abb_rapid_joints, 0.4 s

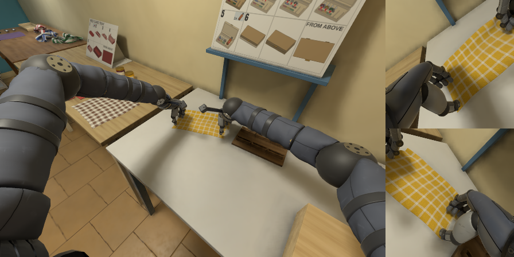R joints 77 4 -90 56 50 -57 56, 697 37 36, 1 2 -100, 99 15 1, 43, tips 15 18 124, 21 75 125, 4 76 125, -12 76 122, -28 78 109. L joints 103 30 -141 70 97 -18 34, 702 245 36, 2 -2 -100, -98 20 -2, 42, tips 15 -18 124, 21 -76 126, 4 -75 125, -13 -76 122, -27 -78 109. Torso joints 648. Base. Head 15 44. Camera 130 21 564, 69 18 -69, 26 -97 0
T_ROB_R: MoveAbsJ [77.1,4.1,-90.0,56.3,49.6,-56.5,55.8], vmax, fine, tool0;
T_ROB_R: g_MoveTo 42.8;
T_ROB_R: Set_thumb [15.0,17.7,124.1];
T_ROB_R: Set_index [20.8,75.5,125.2];
T_ROB_R: Set_middle [4.0,75.6,125.2];
T_ROB_R: Set_ring [-12.4,75.9,121.7];
T_ROB_R: Set_little [-28.0,78.0,109.4];
T_ROB_L: MoveAbsJ [103.4,29.8,-141.3,70.4,96.9,-18.5,34.3], vmax, fine, tool0;
T_ROB_L: g_MoveTo 42.4;
T_ROB_L: Set_thumb [15.1,-18.0,124.4];
T_ROB_L: Set_index [21.4,-75.5,125.8];
T_ROB_L: Set_middle [3.9,-75.3,125.5];
T_ROB_L: Set_ring [-12.6,-75.9,121.7];
T_ROB_L: Set_little [-27.4,-77.7,109.0];
Set_torso [648.3];
Set_base [0.0,0.0,0.0];
Set_head [14.9,44.0];

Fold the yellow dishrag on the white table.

T_ROB_R: MoveAbsJ [76.7,4.0,-90.2,55.8,49.3,-56.0,55.7], vmax, fine, tool0;
T_ROB_R: g_MoveTo 42.7;
T_ROB_R: Set_thumb [14.9,17.8,124.1];
T_ROB_R: Set_index [20.8,75.3,125.1];
T_ROB_R: Set_middle [4.1,75.4,125.1];
T_ROB_R: Set_ring [-12.4,76.0,121.7];
T_ROB_R: Set_little [-27.9,78.2,109.4];
T_ROB_L: MoveAbsJ [101.6,30.5,-138.7,69.5,95.3,-19.9,34.0], vmax, fine, tool0;
T_ROB_L: g_MoveTo 42.2;
T_ROB_L: Set_thumb [15.2,-17.9,124.5];
T_ROB_L: Set_index [21.4,-75.6,125.7];
T_ROB_L: Set_middle [3.9,-75.3,125.4];
T_ROB_L: Set_ring [-12.4,-76.2,121.2];
Set_head [14.7,44.0];
